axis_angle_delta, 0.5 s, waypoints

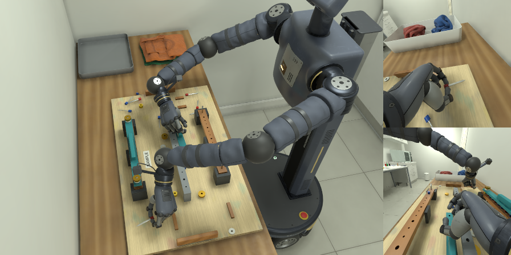R 514 17 97, -52 41 -74, 26 91 32, 13, tips 17 27 107, 17 67 108, 6 43 74, -10 40 66, -22 39 59. L 710 344 50, 44 7 -89, 21 -98 3, 1, tips 18 -35 106, 19 -56 108, 7 -45 63, -10 -42 56, -22 -42 51. Base. Camera 721 911 1143, -16 -65 -75, -97 23 1

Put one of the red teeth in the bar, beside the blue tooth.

right position: 0.0 0.0 0.0; gripper: 1.3; thumb: 0.0 0.0 0.0; index: -0.1 0.0 0.0; middle: 0.0 0.0 0.0; ring: 0.0 0.0 0.0; little: 0.0 0.0 0.0
left position: -9.4 -5.5 5.3; rotation: -0.53 0.76 0.38 30.5; gripper: 0.0; thumb: 0.1 -0.7 -0.3; index: 0.1 0.9 -0.5; middle: 0.0 0.0 0.0; ring: 0.0 -0.1 0.0; little: 0.0 0.1 0.1
base: 0.0 0.0 0.0
